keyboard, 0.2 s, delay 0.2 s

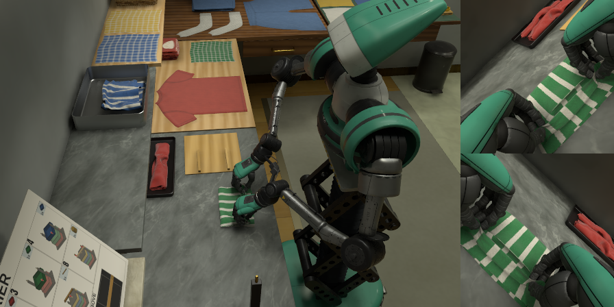R 49 1184 1129, 2 100 -4, -97 1 -24, 0, tips 16 42 122, 21 57 125, 4 57 125, -12 52 122, -27 54 110. L 52 1180 987, 2 100 4, 98 -1 -21, 0, tips 16 -43 122, 21 -58 125, 4 -56 124, -13 -52 121, -28 -54 109. Base. Camera 1210, 0 66 75, 100 0 0

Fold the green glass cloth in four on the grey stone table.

R> d1 r1 z12 thumb 0 -9 2 index 0 6 1 middle 0 4 1 ring 0 4 0 little 0 4 0 L> d1 r1 z13 thumb 0 10 1 index 0 -6 1 middle 0 -4 1 ring 0 -4 0 little 0 -4 0
